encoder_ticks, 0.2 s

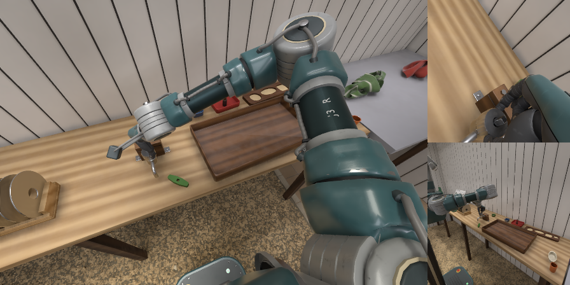R joints 103 26 -116 112 54 -51 76, 511 56 108, 0 0 -100, 88 48 0, 22, tips 15 21 124, 15 72 125, 6 45 62, -10 42 56, -22 42 51. Torso joints 687. Base. Head -21 52. Camera 125 -30 581, 57 -22 -79, -36 -93 0
3217,2339,728,3327,2657,1467,2917,22,15,21,124,15,72,125,6,45,62,-10,42,56,-22,42,51,687,0,0,2048,1809,2641

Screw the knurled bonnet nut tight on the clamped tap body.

3188,2264,767,3316,2649,1224,3212,7,17,43,119,18,48,118,7,46,62,-11,42,56,-22,42,51,689,0,0,2048,1809,2641
